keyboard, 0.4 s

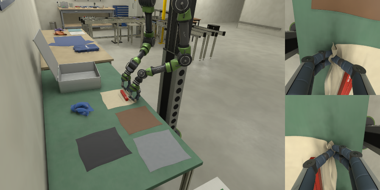R -119 799 1449, 0 100 0, 89 0 46, 0, tips 0 -5 146, 12 7 147, -12 7 148. L -34 802 1269, 1 100 0, -88 1 -47, 0, tips 0 6 141, 12 -6 145, -12 -7 144. Base. Camera 817, 2 51 86, 100 -4 0

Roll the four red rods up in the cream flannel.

R> a3 r10 s1 L> a3 r11 s2
